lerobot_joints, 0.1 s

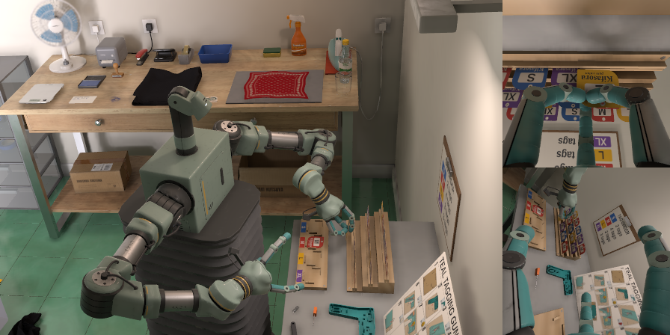R joints -25 100 11 124 -5 39 132, 403 -220 278, 31 93 -20, 89 -21 40, 142, tips 0 -82 147, 71 41 147, -71 41 147. L joints 66 42 -78 133 87 -130 83, 476 194 81, 53 13 -84, -62 73 -29, 1, tips 0 9 132, 9 -4 133, -6 -4 145. Torso joints 354. Base. Camera 875 -1336 1383, -36 75 -55, 92 38 -8
{"right_j1.pos": -25.0, "right_j2.pos": 100.3, "right_j3.pos": 10.8, "right_j4.pos": 123.9, "right_j5.pos": -5.4, "right_j6.pos": 39.1, "right_j7.pos": 131.7, "right_grip.pos": 100, "right_thumb_x.pos": 0.0, "right_thumb_y.pos": -81.8, "right_thumb_z.pos": 146.7, "right_index_x.pos": 70.7, "right_index_y.pos": 40.8, "right_index_z.pos": 146.7, "right_middle_x.pos": -70.7, "right_middle_y.pos": 40.8, "right_middle_z.pos": 146.7, "left_j1.pos": 66.4, "left_j2.pos": 42.1, "left_j3.pos": -78.2, "left_j4.pos": 133.2, "left_j5.pos": 87.4, "left_j6.pos": -129.9, "left_j7.pos": 83.5, "left_grip.pos": 1, "left_thumb_x.pos": 0.0, "left_thumb_y.pos": 9.1, "left_thumb_z.pos": 132.5, "left_index_x.pos": 8.8, "left_index_y.pos": -4.4, "left_index_z.pos": 132.7, "left_middle_x.pos": -5.7, "left_middle_y.pos": -4.1, "left_middle_z.pos": 145.2, "t1.pos": 353.6, "forward.pos": 0.0, "left.pos": 0.0, "turn_left.pos": 0.0}

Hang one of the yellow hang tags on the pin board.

{"right_j1.pos": -25.0, "right_j2.pos": 100.3, "right_j3.pos": 10.8, "right_j4.pos": 123.9, "right_j5.pos": -5.4, "right_j6.pos": 39.0, "right_j7.pos": 131.7, "right_grip.pos": 100, "right_thumb_x.pos": 0.0, "right_thumb_y.pos": -81.8, "right_thumb_z.pos": 146.7, "right_index_x.pos": 70.7, "right_index_y.pos": 40.8, "right_index_z.pos": 146.8, "right_middle_x.pos": -70.7, "right_middle_y.pos": 40.8, "right_middle_z.pos": 146.8, "left_j1.pos": 70.2, "left_j2.pos": 40.2, "left_j3.pos": -73.4, "left_j4.pos": 124.7, "left_j5.pos": 106.8, "left_j6.pos": -121.2, "left_j7.pos": 73.4, "left_grip.pos": 0, "left_thumb_x.pos": 0.0, "left_thumb_y.pos": 9.4, "left_thumb_z.pos": 133.0, "left_index_x.pos": 8.6, "left_index_y.pos": -4.9, "left_index_z.pos": 132.0, "left_middle_x.pos": -2.5, "left_middle_y.pos": -2.5, "left_middle_z.pos": 143.3, "t1.pos": 353.6, "forward.pos": 0.0, "left.pos": 0.0, "turn_left.pos": 0.0}
